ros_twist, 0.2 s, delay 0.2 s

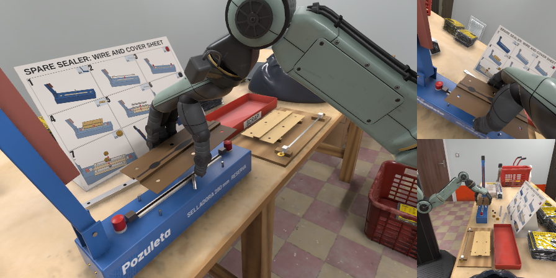R 106 579 116, -10 9 -99, 42 91 4, 84, tips 20 7 149, 28 116 150, 5 106 149, -16 110 146. Base. Camera -239 406 352, 83 28 -48, 27 -96 -9

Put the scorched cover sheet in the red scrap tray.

twist: {linear: {x: 0.222, y: -0.005, z: 0.004}, angular: {x: 0.13, y: -0.06, z: 0.00}}
gripper: {position: 0.070}
thumb: {thumb_x: 0.000, thumb_y: 0.000, thumb_z: 0.000}
index: {index_x: 0.000, index_y: 0.000, index_z: 0.000}
middle: {middle_x: 0.000, middle_y: 0.000, middle_z: 0.000}
ring: {ring_x: 0.000, ring_y: 0.000, ring_z: 0.000}
cmd_vel: {linear: {x: 0.000, y: 0.000}, angular: {z: 0.00}}
